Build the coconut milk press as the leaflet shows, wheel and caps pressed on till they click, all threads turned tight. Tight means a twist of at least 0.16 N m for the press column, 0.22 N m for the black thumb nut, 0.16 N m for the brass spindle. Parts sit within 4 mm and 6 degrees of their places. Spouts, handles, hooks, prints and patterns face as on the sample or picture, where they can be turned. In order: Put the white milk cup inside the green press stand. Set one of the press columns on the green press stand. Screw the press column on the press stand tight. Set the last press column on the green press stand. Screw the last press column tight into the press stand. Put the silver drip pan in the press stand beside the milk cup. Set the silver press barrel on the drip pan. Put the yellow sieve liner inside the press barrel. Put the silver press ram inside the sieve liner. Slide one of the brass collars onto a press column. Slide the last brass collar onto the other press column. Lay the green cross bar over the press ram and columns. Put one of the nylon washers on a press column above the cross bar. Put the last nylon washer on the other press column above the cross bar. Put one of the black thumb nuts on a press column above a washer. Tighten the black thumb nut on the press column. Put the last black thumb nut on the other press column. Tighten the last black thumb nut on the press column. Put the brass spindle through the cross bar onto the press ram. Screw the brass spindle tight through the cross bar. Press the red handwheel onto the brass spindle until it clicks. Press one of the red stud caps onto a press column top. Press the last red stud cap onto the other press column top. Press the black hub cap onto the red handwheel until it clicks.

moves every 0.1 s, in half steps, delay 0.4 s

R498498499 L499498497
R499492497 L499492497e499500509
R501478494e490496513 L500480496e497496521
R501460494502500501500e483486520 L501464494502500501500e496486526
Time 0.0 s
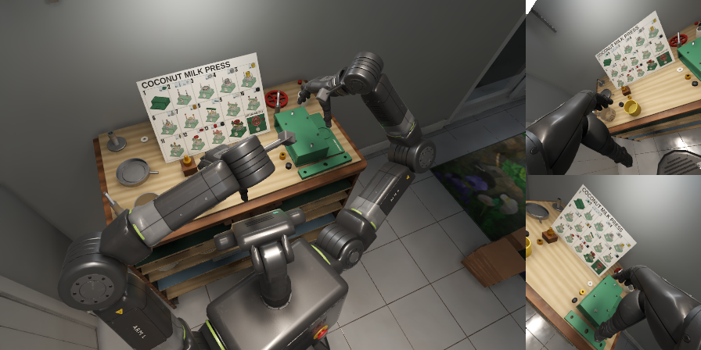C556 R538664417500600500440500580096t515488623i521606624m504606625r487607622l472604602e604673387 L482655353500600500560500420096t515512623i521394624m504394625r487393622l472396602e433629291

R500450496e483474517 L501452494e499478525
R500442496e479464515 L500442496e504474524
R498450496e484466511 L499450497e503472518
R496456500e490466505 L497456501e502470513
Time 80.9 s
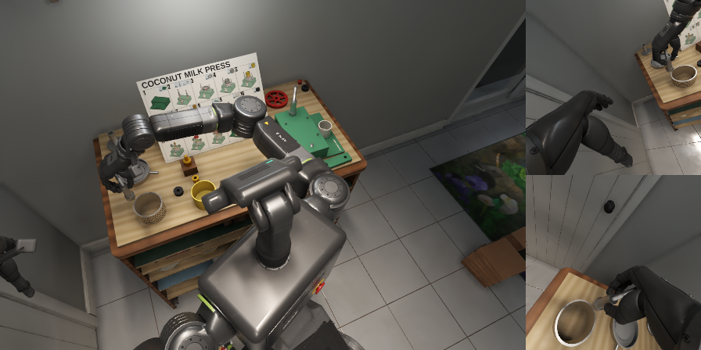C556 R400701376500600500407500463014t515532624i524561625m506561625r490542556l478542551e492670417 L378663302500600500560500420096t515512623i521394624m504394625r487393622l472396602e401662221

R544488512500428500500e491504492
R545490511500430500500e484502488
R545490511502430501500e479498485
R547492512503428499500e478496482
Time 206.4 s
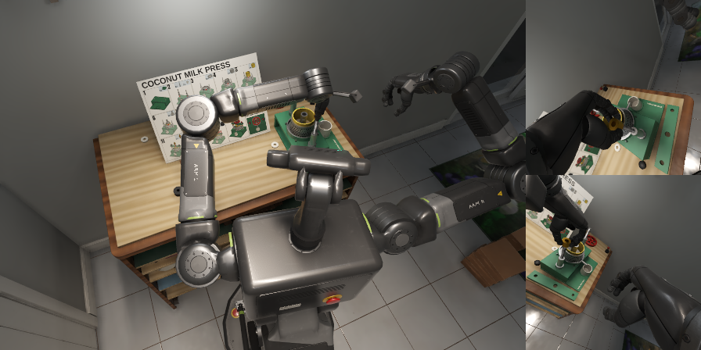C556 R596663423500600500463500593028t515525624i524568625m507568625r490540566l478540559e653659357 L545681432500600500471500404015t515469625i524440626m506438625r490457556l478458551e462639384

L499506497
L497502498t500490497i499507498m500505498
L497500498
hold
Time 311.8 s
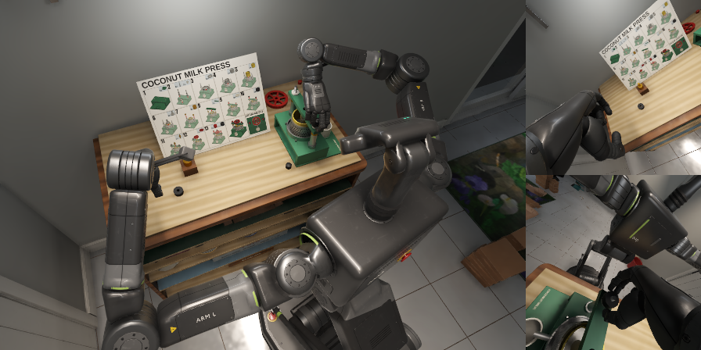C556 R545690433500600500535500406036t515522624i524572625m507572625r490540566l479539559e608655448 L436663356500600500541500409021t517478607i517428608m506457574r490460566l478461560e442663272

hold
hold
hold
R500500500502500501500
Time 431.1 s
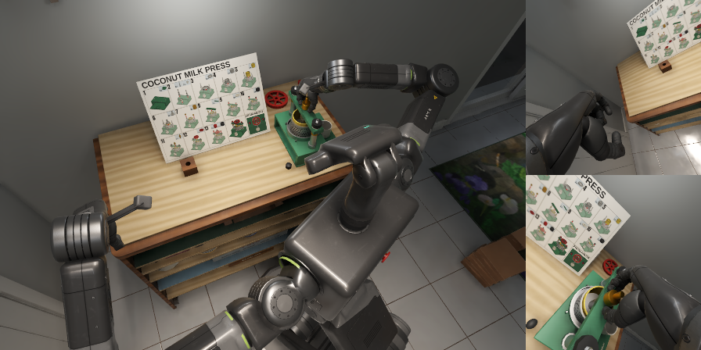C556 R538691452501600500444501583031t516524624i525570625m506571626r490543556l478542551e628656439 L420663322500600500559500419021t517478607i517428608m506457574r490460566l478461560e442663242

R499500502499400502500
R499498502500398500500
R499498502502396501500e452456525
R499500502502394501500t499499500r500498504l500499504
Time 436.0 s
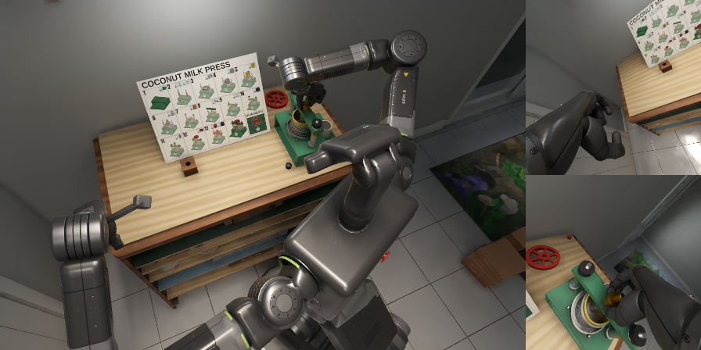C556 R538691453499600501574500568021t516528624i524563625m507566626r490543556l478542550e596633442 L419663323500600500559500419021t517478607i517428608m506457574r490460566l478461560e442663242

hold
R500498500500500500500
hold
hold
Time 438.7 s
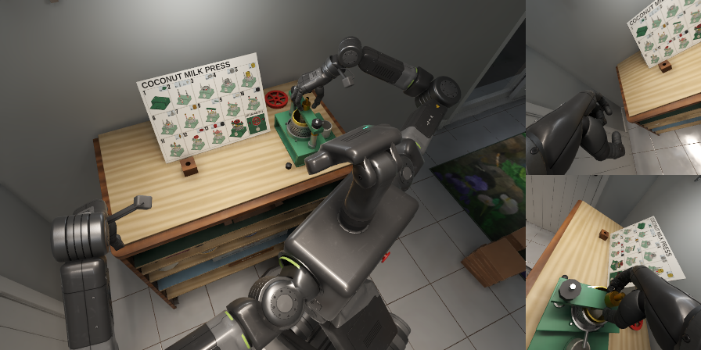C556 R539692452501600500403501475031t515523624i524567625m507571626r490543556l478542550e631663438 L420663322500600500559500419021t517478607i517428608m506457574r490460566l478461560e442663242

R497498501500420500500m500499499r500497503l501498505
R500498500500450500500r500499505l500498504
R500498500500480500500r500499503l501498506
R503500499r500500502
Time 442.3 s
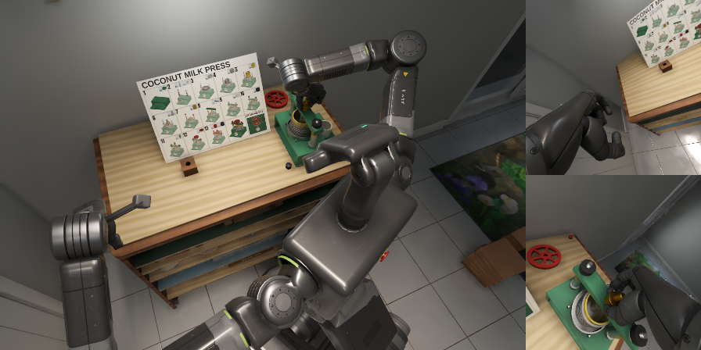C556 R537692453499600502573500568021t517529624i524563625m506567625r490543556l478542551e597633442 L419663323500600500559499419021t517478607i517428608m506457574r490460566l478461560e442663242

hold
Rt498525491i498487496
R503498499500500500500
hold
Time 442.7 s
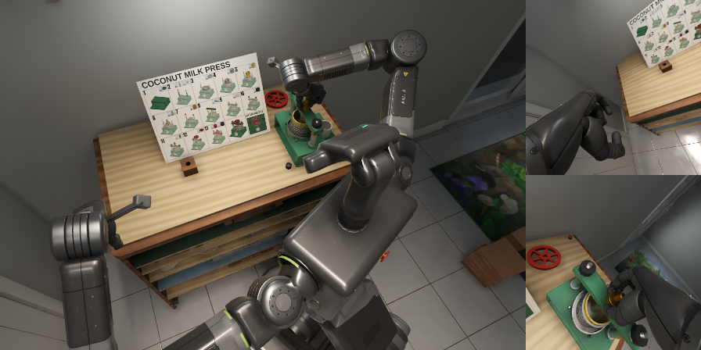C556 R537692453498600502573500568021t516529624i524563625m506567625r490543556l478542551e597633441 L419663323500600500559500419021t517478607i517428608m506457574r490460566l478461560e442663242

hold
hold
R502498501500500500500
hold
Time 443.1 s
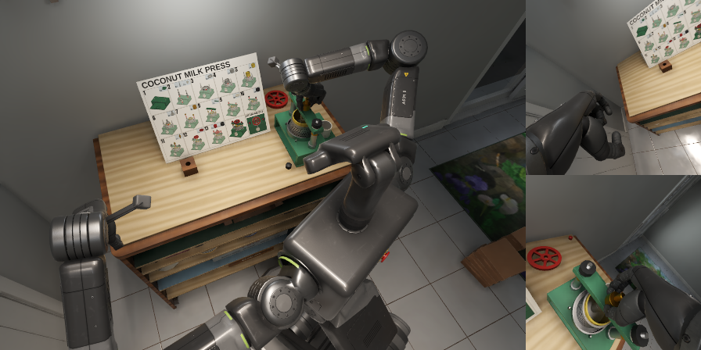C556 R537692453497600503573500568021t515529624i524563625m506567625r490543556l478542551e597633441 L419663323500600500559500419021t517478607i517428608m506457574r490460566l478461560e442663242

hold
hold
hold
R506498494498496496500t500514496i499494498m500491497
R508498491494490494500t500501500i500499500m500499500
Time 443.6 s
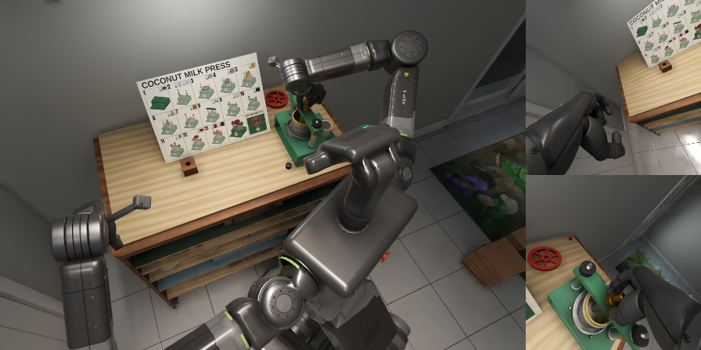C556 R537692453497600503573500568021t514529624i523562625m506567625r490543556l478542551e597633441 L419663322500600500559500419021t517478607i517428608m506457574r490460566l478461560e442663242

R508498491496474495500t499499500i500501500m500501500
R507498492499456497500t498498500m500501500
R507498492498430499500t498498500i499501500m500502500
R505498496498408499500t499498500i499501500m500503500e581538497
R504500498500394500500t500497500i499501499
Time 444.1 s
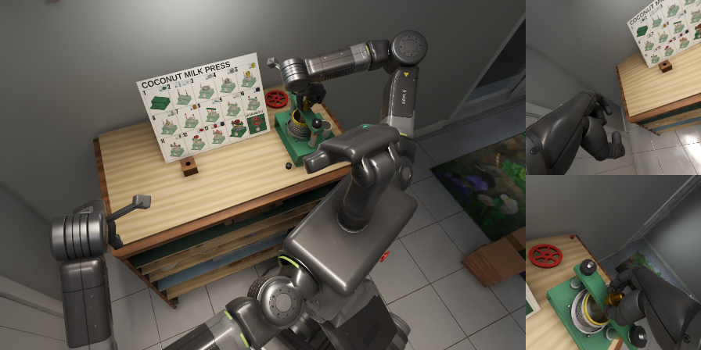C556 R537692453499600501570500572023t516528624i524564626m506568626r490543556l478542551e597633441 L419663323500600500559499419021t517478607i517428608m506457574r490460566l478461560e442663242

R501500498502392501500m500501500
R500500500502394501500
R500498500500396500500i500497499
R500498500500394500500
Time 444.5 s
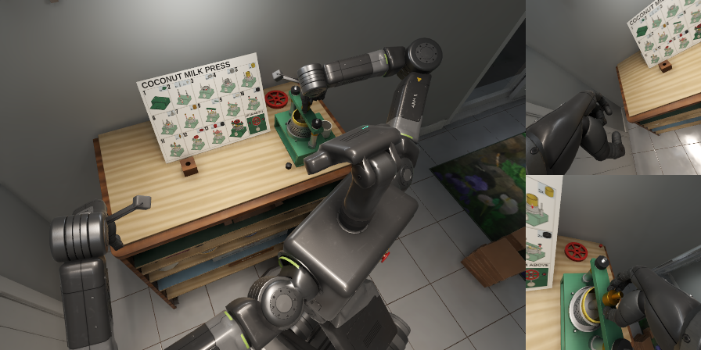C556 R538692452500600500521500598029t514525624i524569626m506570626r490543556l478542551e608638441 L419663322500600500559500419021t517478607i517428608m506457574r490460566l478461560e442663242

R502498501502396501500i500497499
R502500501502398501500i500497499
R500500500500400500500
R500500500499400502500i499497500
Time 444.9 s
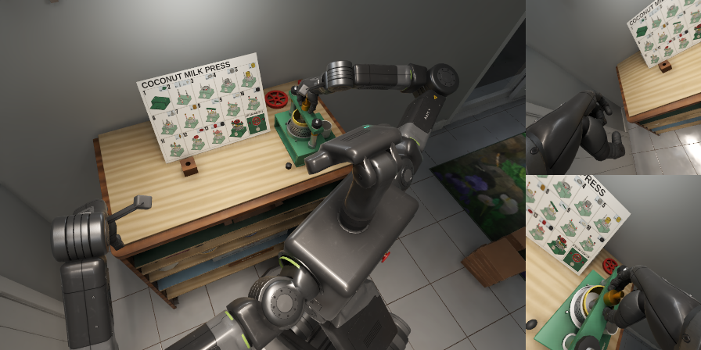C556 R538692452501600500446501584031t515524624i524569625m506571626r490543556l478542551e628656439 L420663323500600500559500419021t517478607i517428608m506457574r490460566l478461560e442663242

R499500502499400502500i499497500
R501498503500398500500
R499498502500394500500e452452525
R499500502500394500500
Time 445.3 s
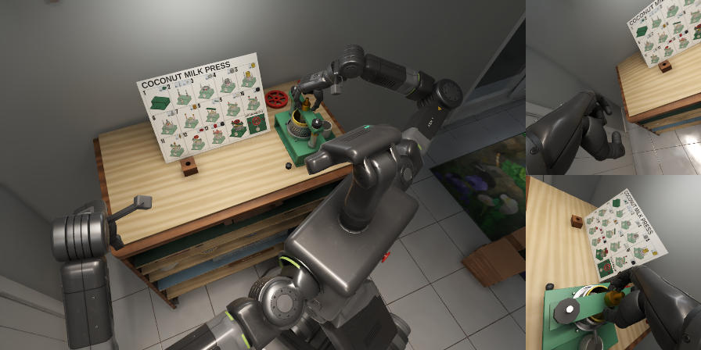C556 R539692452500600500401500514031t515524624i524568625m506571626r490543556l478542551e635667435 L420663322500600500559500419021t517478607i517428608m506457574r490460566l478461560e442663242

R499498502500396500500i500499500
R497500501500404500500e425458527
R497498501500416500500i501500500
R500498500500446500500i500501501
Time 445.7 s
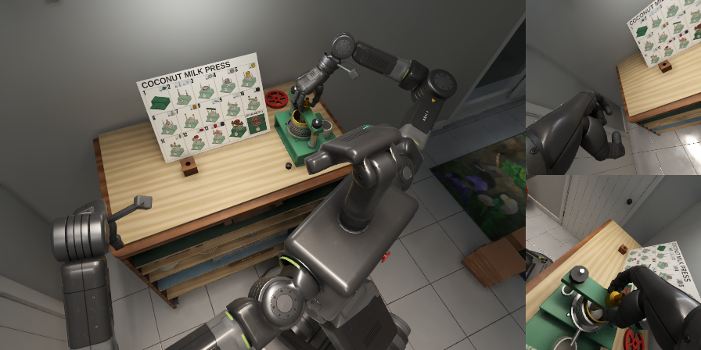C556 R539692452500600500414500450030t515524624i523566625m506571626r490543556l478542551e629661439 L420663323500600500559500419021t517478607i517428608m506457574r490460566l478461560e442663242

R500500500500478500500i500502500
Ri500503500r500499501l500500501
R503498499l500499501
Rr500499502l500499502
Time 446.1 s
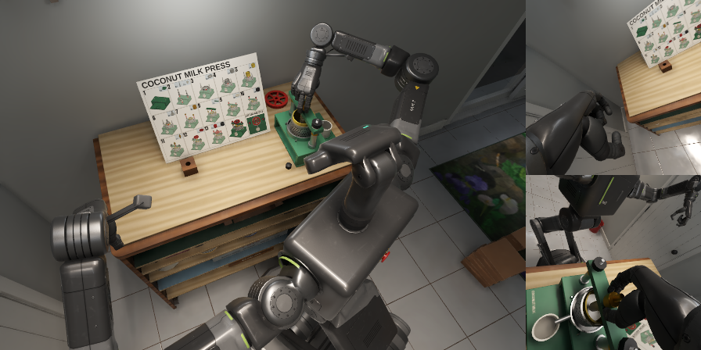C556 R538692452500600500463500407030t515524624i523566625m506571626r490543556l478542551e614652445 L419663323500600500559500419021t517478607i517428608m506457574r490460566l478461560e442663242

Rr500499504l501499503
Rt500504500i500497500m500495499r500498509l501498508
R500500500500504500500t500505500i500496500m500494499
R500500500500512500500t500505500m500494500
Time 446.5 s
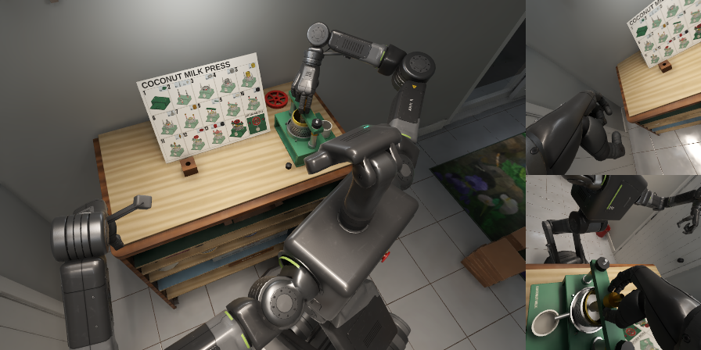C556 R539692452500600500467500405032t515523624i523569625m506571626r490542557l478541552e611652445 L420663323500600500559500419021t517478607i517428608m506457574r490460566l478461560e442663242

R501498498500528500500t500499500i500496500m500495500
R501498498500548500500i500496500m500501500
R503500499500576500500i500496500e562526479
R502500501500596500500t501510498i500499499m500495498l500500499
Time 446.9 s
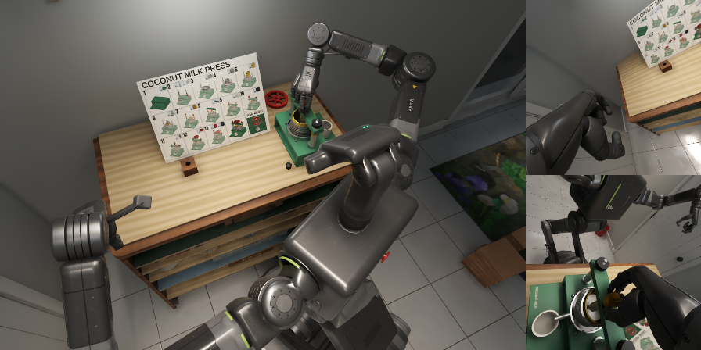C556 R538692452500600500465500406026t515525625i523566625m506566625r490540565l479539559e612652445 L419663323500600500559500419021t517478607i517428608m506457574r490460566l478461560e442663242

R502498501501604503500t502520495i499494498m500489497r500501498l500500497
R502498501501606503500t503527491i498490496m500485494r500500497l501500497
R500498500499604502500t503527490i498487495m499483493
R500498500500600500500t503525491m499482493r500500497l501501497
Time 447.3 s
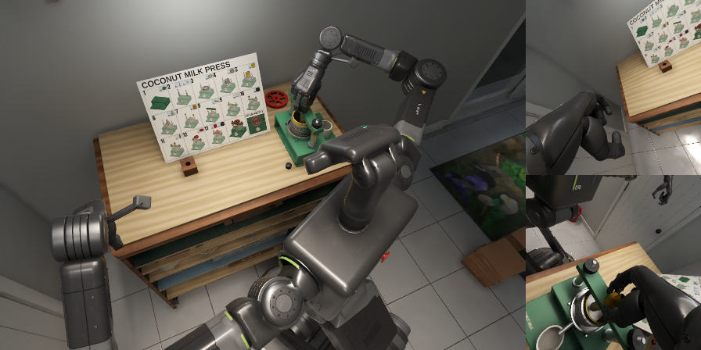C556 R539692452501600500428501430026t514524625i524563625m506567626r490540566l479539560e620656443 L419663322500600500559500419021t517478607i517428608m506457574r490460566l478461560e442663242

R502498501500600500500i498487496r500500497
R502498501500600500500
R502498501498602499500m499482492r500500497l500500498e484470507
R502498501498602499500
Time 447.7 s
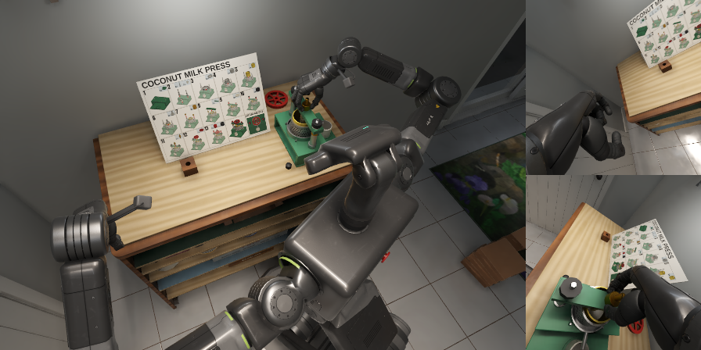C556 R538692452500600500400500500021t515529624i524563625m506567626r490540563l479539557e633666436 L420663322500600500559500419021t517478607i517428608m506457574r490460566l478461560e442663242

R504498500499604497500
R504498500499606497500t502524491r500501498l500501498
R503498499499606497500
R505496499499606497500e403416518
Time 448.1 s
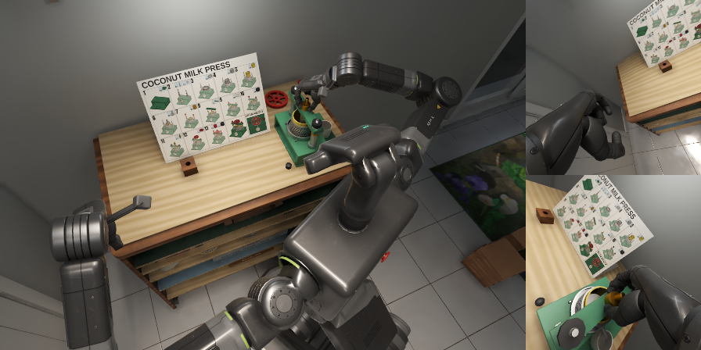C556 R538692452499600500427500568021t515530624i524564625m506567626r490540560l479540554e634666436 L419663323500600500559500419021t517478607i517428608m506457574r490460566l478461560e442663242

R505496499499608497500t500524491r499501499l500501499
R507496497500606496500e401436506
R507496497499594495500e415446498
R506496494498578496500m500483493r500501499e435454491
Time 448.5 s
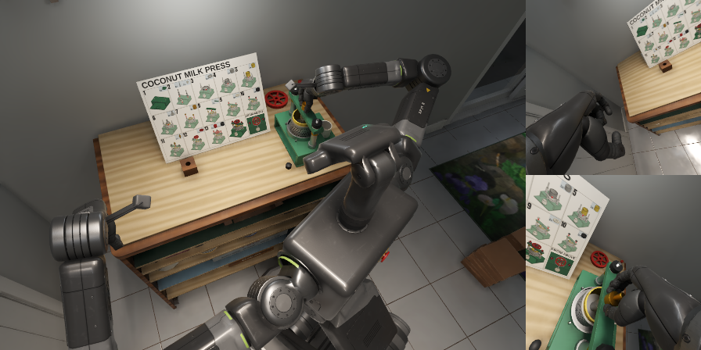C556 R538692452498600500505500600021t516530624i524564625m505567626r491541557l479541552e615646442 L419663323500600500559499419021t517478607i517428608m506457574r490460566l478461560e442663242

R506496494499548497500e463470492
R506496494499520497500
R507494492
hold
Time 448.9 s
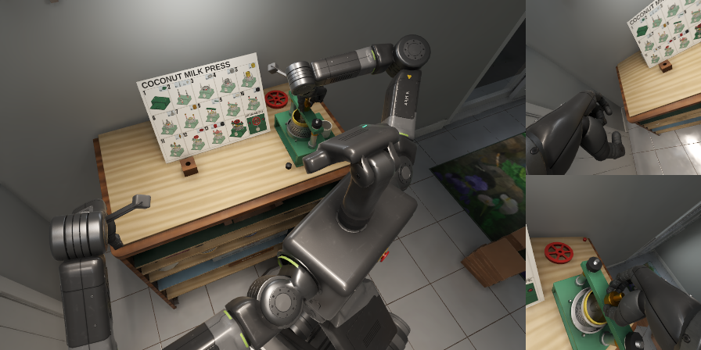C556 R537692452499600501562500578021t516529624i524564625m505566625r490542557l478542551e601637443 L419663323500600500559499419021t517478607i517428608m506457574r490460566l478461560e442663242

R504498498500500500500t498525491r500501499
hold
R502498497
hold
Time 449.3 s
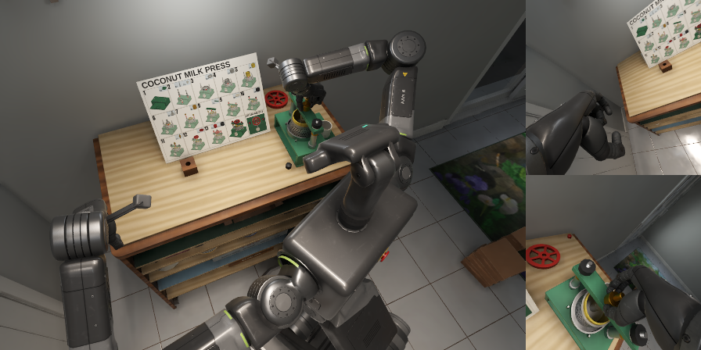C556 R538692453499600501573500568021t517529624i524563625m506566625r490542556l478542551e596633442 L419663323500600500559499419021t517478607i517428608m506457574r490460566l478461560e442663242

R503498499500500500500
hold
hold
hold
